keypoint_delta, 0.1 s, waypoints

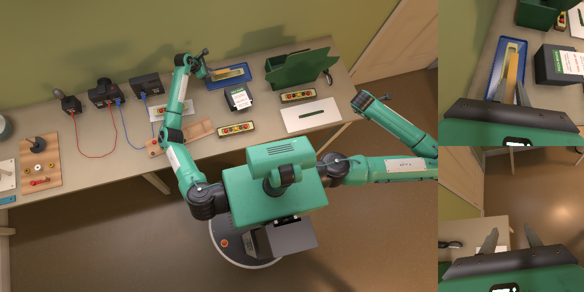R 673 1275 585, 54 82 19, 33 0 -95, 57. L -58 1362 849, 62 76 18, 27 1 -96, 22. Base. Camera 1461, -2 95 31, 100 2 0

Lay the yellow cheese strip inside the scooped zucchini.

R499500500501499500500499500 L518522512498500505501500497 B500499499
